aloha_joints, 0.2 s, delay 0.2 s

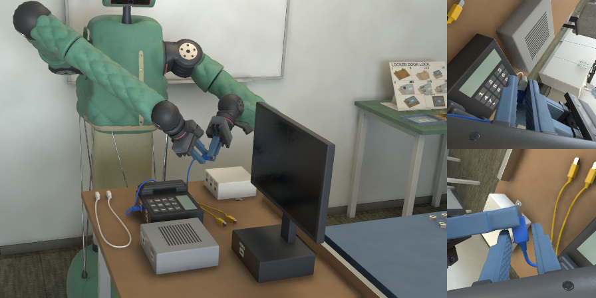R joints 115 13 -129 92 -10 39 -23, 750 178 211, -25 64 -73, 68 -42 -60, 25. L joints 38 50 -33 125 -128 66 104, 756 206 213, 65 -45 -61, 45 -41 79, 11. Torso joints 639. Base. Camera 2467 -237 828, -91 26 -32, 25 97 5
[0.655, 0.875, -0.579, 2.187, -2.229, 1.151, 1.823, 0.10, 2.003, 0.223, -2.251, 1.608, -0.177, 0.687, -0.407, 0.23, 0.639, 0.000, 0.000, 0.000]

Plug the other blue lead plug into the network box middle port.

[0.654, 0.875, -0.578, 2.186, -2.229, 1.151, 1.823, 0.00, 2.001, 0.224, -2.249, 1.608, -0.178, 0.685, -0.410, 0.00, 0.639, 0.000, 0.000, 0.000]
